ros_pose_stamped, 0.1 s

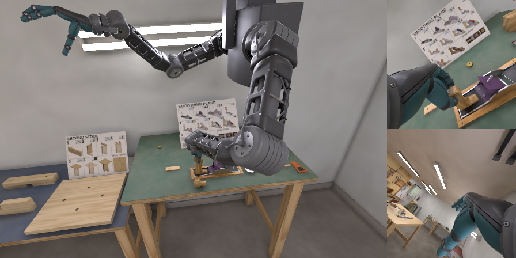R 720 126 699, 75 34 -57, 52 24 82, 96, tips 15 -12 123, 21 106 124, 4 106 125, -13 107 122. L 258 55 97, -2 -4 -100, 0 100 -4, 19, tips 15 -30 124, 24 -63 125, 6 -64 125, -10 -43 56. Base. Camera 336 791 680, -7 -88 -47, -99 11 -5
right_pose: {position: {x: 0.7200, y: 0.1263, z: 0.6989}, orientation: {x: 0.477, y: 0.747, z: 0.390, w: 0.250}}
right_gripper: {position: 0.0960}
right_thumb: {thumb_x: 0.0150, thumb_y: -0.0121, thumb_z: 0.1231}
right_index: {index_x: 0.0211, index_y: 0.1057, index_z: 0.1242}
right_middle: {middle_x: 0.0040, middle_y: 0.1064, middle_z: 0.1253}
right_ring: {ring_x: -0.0125, ring_y: 0.1067, ring_z: 0.1216}
left_pose: {position: {x: 0.2582, y: 0.0547, z: 0.0972}, orientation: {x: -0.001, y: -1.000, z: 0.018, w: 0.008}}
left_gripper: {position: 0.0186}
left_thumb: {thumb_x: 0.0149, thumb_y: -0.0299, thumb_z: 0.1241}
left_index: {index_x: 0.0236, index_y: -0.0633, index_z: 0.1253}
left_middle: {middle_x: 0.0061, middle_y: -0.0638, middle_z: 0.1252}
left_ring: {ring_x: -0.0100, ring_y: -0.0433, ring_z: 0.0556}
base: {forward: 0.0000, left: 0.0000, turn_left: 0.000}

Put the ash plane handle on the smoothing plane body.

right_pose: {position: {x: 0.7200, y: 0.1265, z: 0.6991}, orientation: {x: 0.477, y: 0.747, z: 0.391, w: 0.250}}
right_thumb: {thumb_x: 0.0149, thumb_y: -0.0120, thumb_z: 0.1231}
right_index: {index_x: 0.0211, index_y: 0.1056, index_z: 0.1242}
right_middle: {middle_x: 0.0039, middle_y: 0.1063, middle_z: 0.1253}
right_ring: {ring_x: -0.0126, ring_y: 0.1067, ring_z: 0.1216}
left_pose: {position: {x: 0.2582, y: 0.0561, z: 0.0963}, orientation: {x: -0.002, y: -1.000, z: 0.017, w: 0.008}}
left_gripper: {position: 0.0051}
left_thumb: {thumb_x: 0.0148, thumb_y: -0.0289, thumb_z: 0.1241}
left_index: {index_x: 0.0236, index_y: -0.0623, index_z: 0.1253}
left_middle: {middle_x: 0.0061, middle_y: -0.0627, middle_z: 0.1252}
left_ring: {ring_x: -0.0100, ring_y: -0.0434, ring_z: 0.0556}
base: {forward: -0.0002, left: 0.0001, turn_left: 0.000}
